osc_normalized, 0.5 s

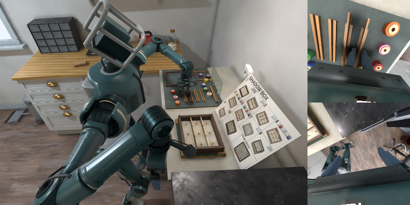R 299 -380 309, 0 1 -100, 0 -100 -1, 110. L 360 326 37, 0 0 -100, -98 -20 0, 19. Base. Camera 355 -660 834, -16 73 -67, 98 17 -5

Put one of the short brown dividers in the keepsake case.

[0.000, 0.000, 0.000, 0.000, 0.000, 0.000, -1.00, 0.000, 0.000, -0.003, 0.000, 0.000, -0.009, 1.00, 0.000, 0.000, 0.000]
